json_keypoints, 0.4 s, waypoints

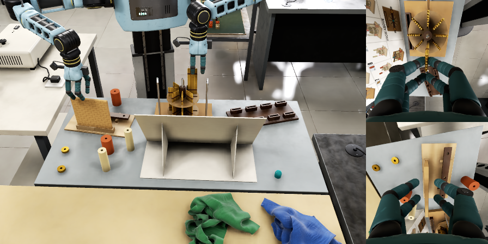R 345 -334 990, 0 0 -100, -92 38 0, 28, tips 19 -22 131, 19 22 131, -19 22 131, -19 -22 131. L 389 119 1058, 2 -1 -100, -97 24 -2, 0, tips 18 7 130, 19 -8 130, -19 -7 129, -19 3 129. Base. Camera 1461 -152 1754, -74 15 -65, 20 98 -1
{"right": {"points": [345.6, -333.3, 1109.7, 367.2, -343.0, 989.7, 323.3, -324.8, 989.7], "thumb": [19.0, -22.1, 131.4], "index": [18.6, 21.7, 131.0], "middle": [-18.6, 21.8, 131.0], "ring": [-18.6, -21.7, 131.1]}, "left": {"points": [386.7, 119.3, 1178.4, 379.2, 121.1, 1058.2, 398.6, 116.3, 1058.6], "thumb": [18.4, 7.2, 130.1], "index": [18.6, -8.3, 130.5], "middle": [-18.6, -6.9, 129.1], "ring": [-18.6, 2.9, 128.9]}, "base": [0.0, 0.0, 0.000]}

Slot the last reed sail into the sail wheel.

{"right": {"points": [345.4, -333.1, 1109.8, 367.2, -343.0, 989.8, 322.9, -324.6, 989.8], "thumb": [18.9, -22.3, 131.6], "index": [18.6, 21.7, 131.1], "middle": [-18.6, 22.3, 131.2], "ring": [-18.6, -22.1, 131.2]}, "left": {"points": [384.1, 121.2, 1145.4, 379.1, 122.6, 1025.1, 398.5, 117.7, 1025.9], "thumb": [18.4, -13.7, 118.5], "index": [18.6, 23.6, 108.5], "middle": [-18.6, 21.1, 110.7], "ring": [-18.6, -23.1, 109.8]}, "base": [0.0, 0.1, 0.000]}
